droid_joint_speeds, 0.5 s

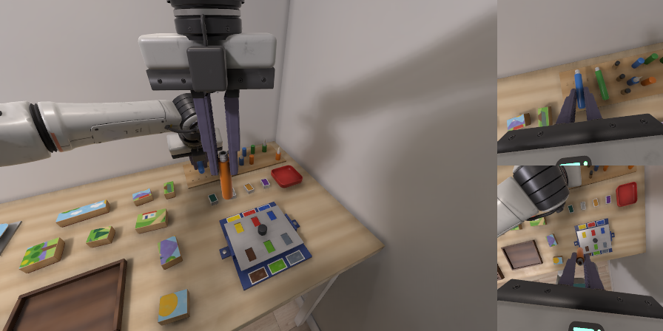R joints 148 10 -119 89 -32 84 69, 382 -28 1098, 0 0 -100, -17 -98 0, 18. L joints 103 9 -107 71 -103 69 74, 651 39 906, 50 6 -86, 12 -99 0, 19. Torso joints 290. Base. Head -12 38. Camera 155 -18 1272, 77 -16 -62, -21 -98 0

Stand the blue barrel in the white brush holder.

[0.00, 0.00, 0.00, 0.00, 0.00, 0.00, 0.00, 0.90, 0.29, 0.86, 0.06, 0.87, 0.20, -0.12, -0.71, 0.89, -0.002, 0.000, 0.000, 0.000, 0.00, 0.00]
